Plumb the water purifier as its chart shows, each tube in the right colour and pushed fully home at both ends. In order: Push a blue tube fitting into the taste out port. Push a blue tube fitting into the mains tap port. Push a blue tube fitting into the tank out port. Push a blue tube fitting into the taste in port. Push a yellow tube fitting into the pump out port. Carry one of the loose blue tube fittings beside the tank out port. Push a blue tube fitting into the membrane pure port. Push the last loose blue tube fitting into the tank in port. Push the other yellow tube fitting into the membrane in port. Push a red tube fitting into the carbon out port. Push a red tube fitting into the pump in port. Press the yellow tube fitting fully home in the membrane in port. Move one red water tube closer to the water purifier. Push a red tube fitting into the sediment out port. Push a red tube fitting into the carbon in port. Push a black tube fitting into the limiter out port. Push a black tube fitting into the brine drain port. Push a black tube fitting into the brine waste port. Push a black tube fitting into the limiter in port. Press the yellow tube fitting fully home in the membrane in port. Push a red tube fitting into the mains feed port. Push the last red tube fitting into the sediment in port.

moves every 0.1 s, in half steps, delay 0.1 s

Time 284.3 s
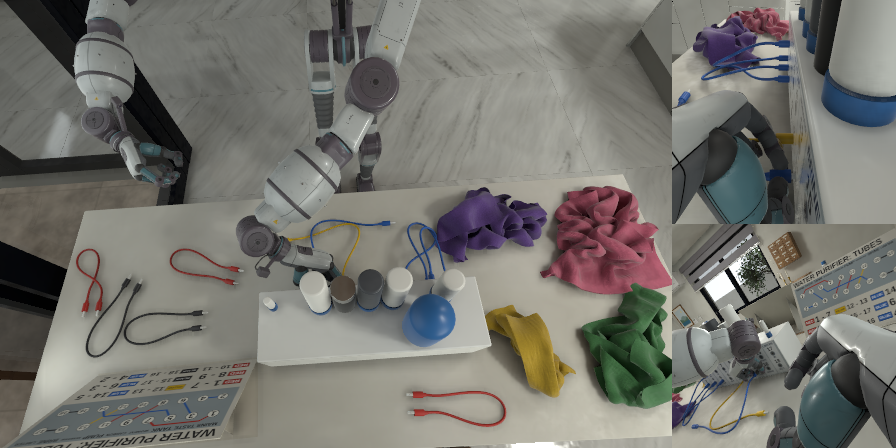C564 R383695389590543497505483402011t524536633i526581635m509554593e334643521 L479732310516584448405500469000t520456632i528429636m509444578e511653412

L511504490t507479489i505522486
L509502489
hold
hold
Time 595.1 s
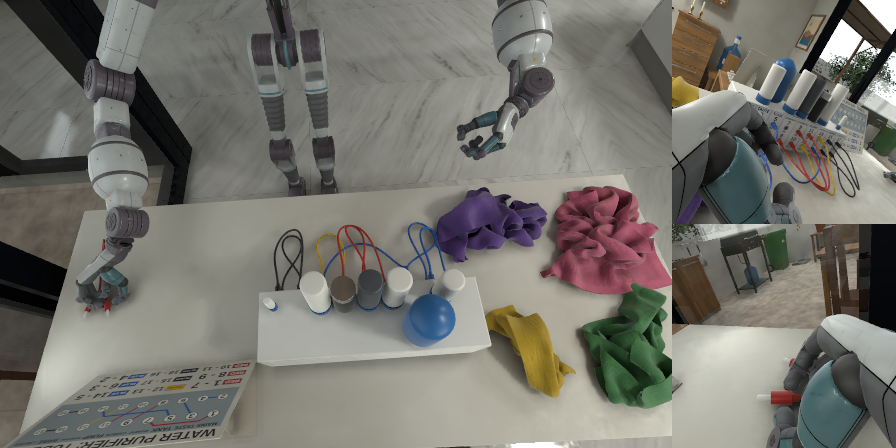C564 R325740306512571430402497480011t524535634i527578634m508555593e320683459 L572696401410543489496517598012t524465633i526419635m508445593e606645537

Rt500500499
Ri498505502m501499499
Rt500501500
Ri498506502
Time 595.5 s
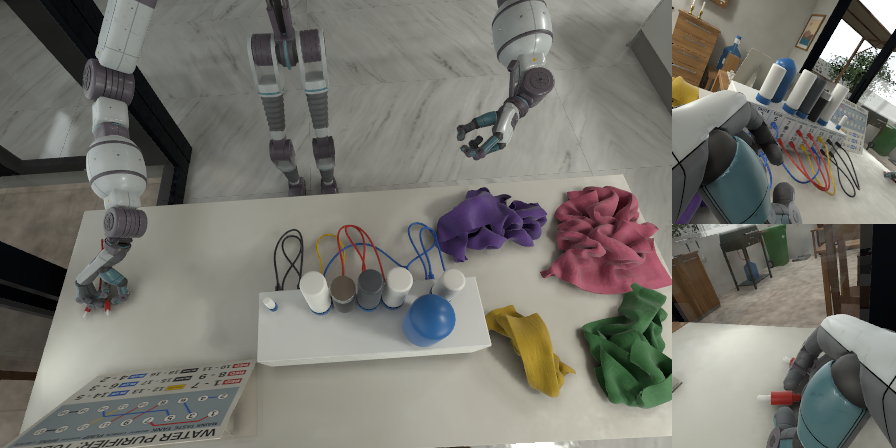C564 R325740306512571431402497479011t524535633i526578634m508555594e320683459 L572696400410543489496517599012t524465633i526419635m508445593e606645537

R497514501499500502500m501499499
R497508501496502509500i498507502
R498502499494502513500
R498496499496500514500
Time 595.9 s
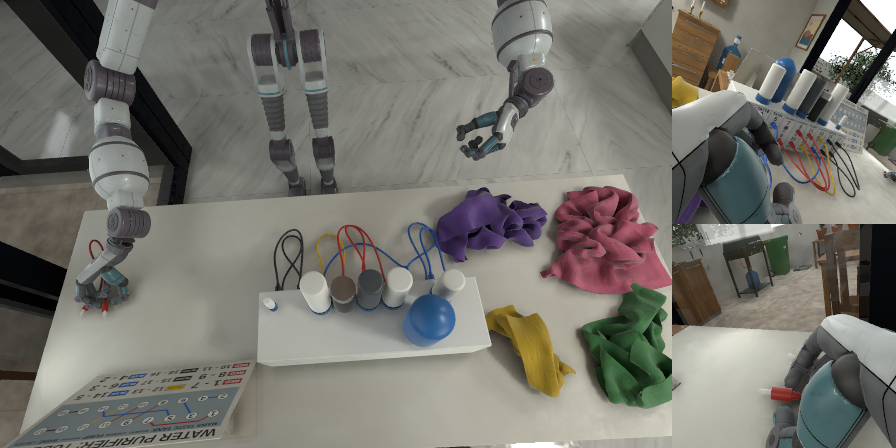C564 R324740307507571430403490480012t525536633i525583636m509554593e320684459 L572696400411543489496517599012t524465633i526419635m508445593e606645537

R500498500496500509500t499500500m500499499
Ri500498500
R505504503500496500500i500496499m499500500
R509506504500490500500
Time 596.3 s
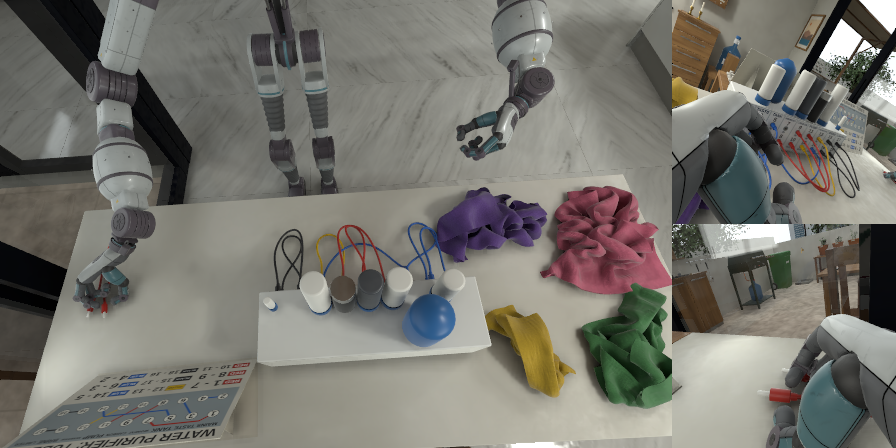C564 R324740307504570429403484479012t524536633i525584636m509553592e321685459 L572695400411543489496517598012t524465633i526419635m508445593e606645537

R513506506499486497500t499499500i500498499m500501501
R513508506502486494500
R508510505504490486500t498498500e482486505
R503514502506496480500e486486500
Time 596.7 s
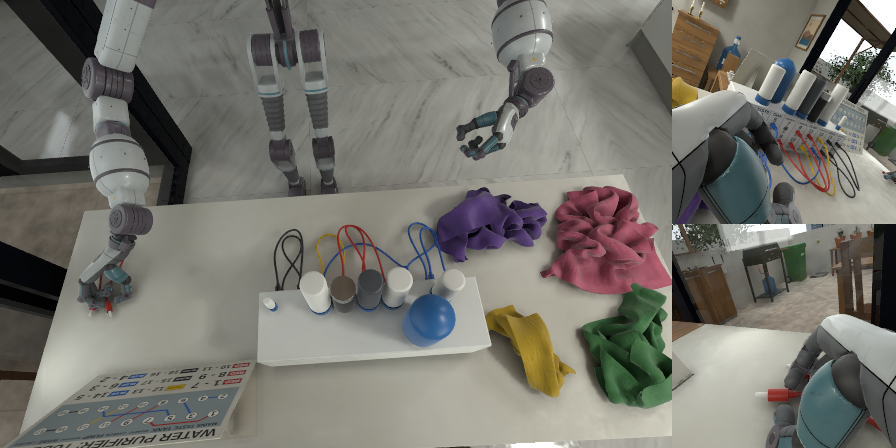C564 R327740308514571431405489470011t524536633i526581635m509555593e318682462 L572695400411543489496517598012t524465633i526419635m508445593e606645537

R500516500505500482500e489490498
R502518501504500486500t501500500e494496498
R501520498504498491500e498500499
hold
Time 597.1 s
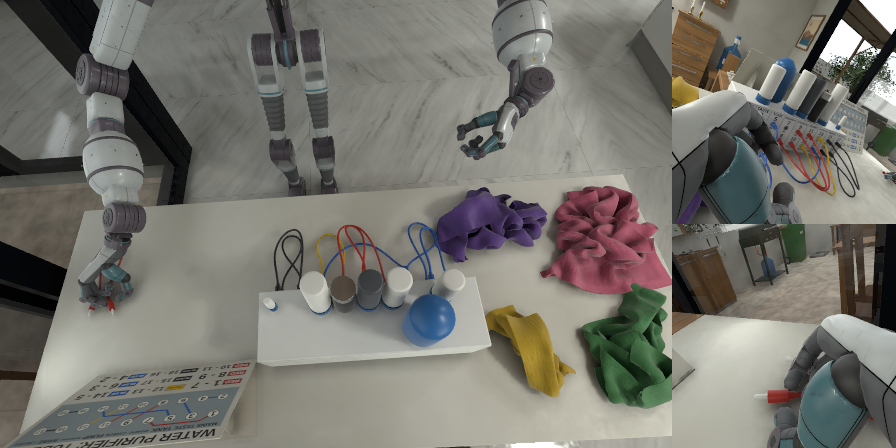C564 R328740308519571432405497470011t524535633i526580635m508554593e316680461 L572696400410543489496517598012t524465633i526419635m508445593e606645537

hold
hold
R499514497497500505500i500502501
R499512497494500517500
R499508497494500513500i500502501
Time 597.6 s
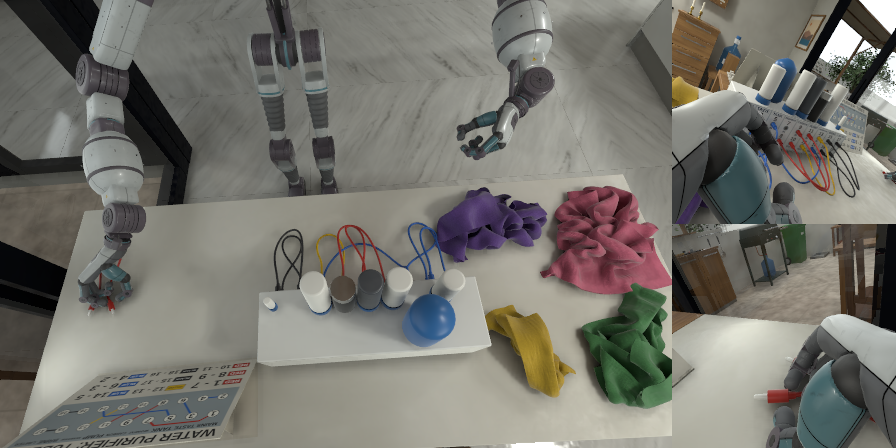C564 R328740308517571432405494470011t524535633i526580635m509554593e316681461 L572696400410543489496517598012t524465633i526419635m508445593e606645537

Rt498500501
Ri499500500
R499508497i500499500
Rt497500501m499500500
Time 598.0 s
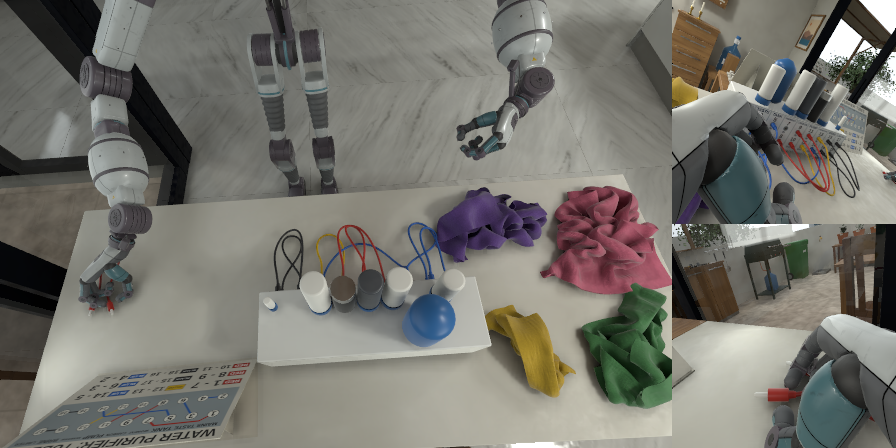C564 R327740308513571430405488470012t525536633i526582636m509554593e318682462 L572695400411543489496517598012t524465633i526419635m508445593e606645537

hold
hold
hold
Rt498500501i500498500
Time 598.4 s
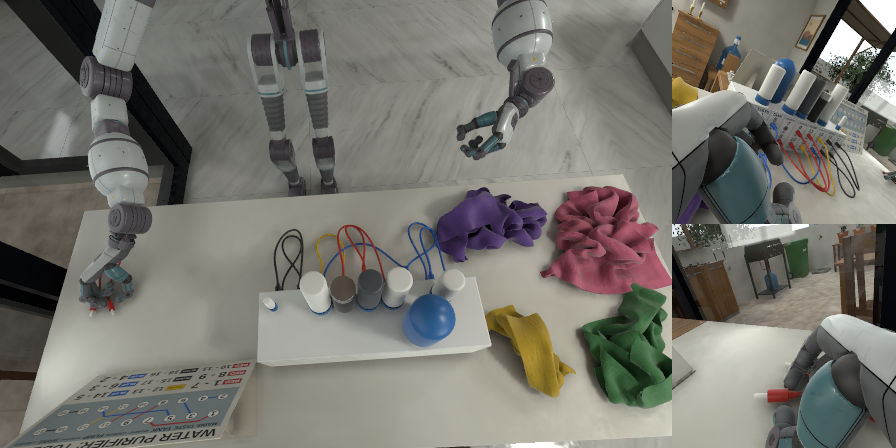C564 R328740308513570430405488470011t525536633i526581636m508554593e318682462 L572695400411543489496517598012t524465633i526419635m508445593e606645537

R496508500t499504500i500495499m501500500
R494508498i500494499
R492510497i500500499
R492508497i500502500
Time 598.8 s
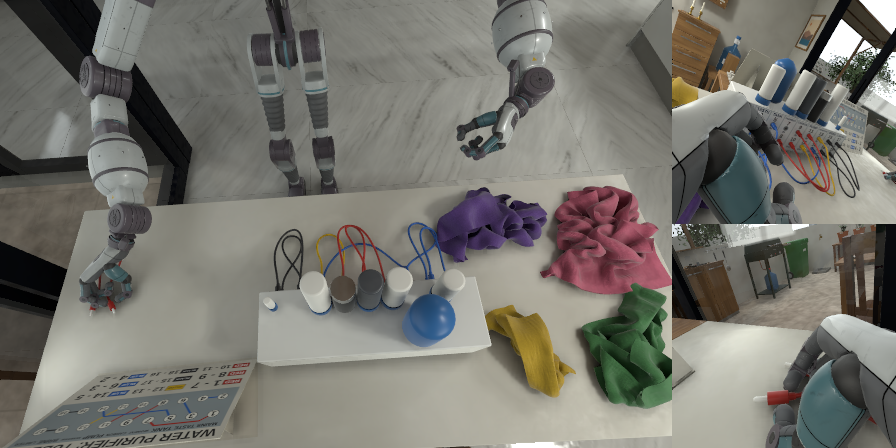C564 R327740308513570430405488470006t525539633i526576635m509554593e318682462 L572695400411543489496517598012t524465633i526419635m508445593e606645537

R492508497t499503500
hold
R496506500t499504500
hold
